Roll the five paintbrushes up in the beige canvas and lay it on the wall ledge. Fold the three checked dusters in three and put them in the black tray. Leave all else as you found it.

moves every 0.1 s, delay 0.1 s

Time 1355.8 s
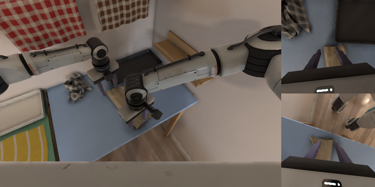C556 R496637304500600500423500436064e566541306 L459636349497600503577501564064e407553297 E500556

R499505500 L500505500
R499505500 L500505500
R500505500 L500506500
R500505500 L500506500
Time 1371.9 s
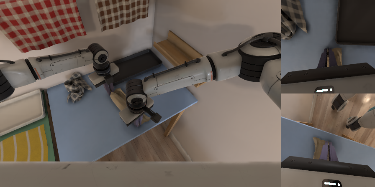C556 R496642305500600500423500436005e565544305 L459642349499600501577500564008e408556297 E500556

hold
hold
hold
hold
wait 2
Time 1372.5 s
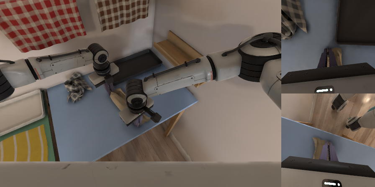C556 R496642305500600500423500436005e565544305 L459642349499600501577500564008e408556297 E500556

hold
hold
hold
hold
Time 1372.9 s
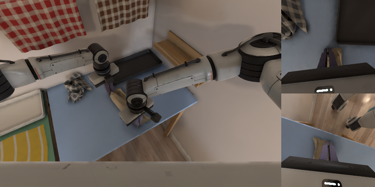C556 R496642305500600500423500436005e565544305 L459642349499600501577500564008e408556297 E500556

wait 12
R500501500500500500507 L500500500500500500505
hold
R500500500
hold
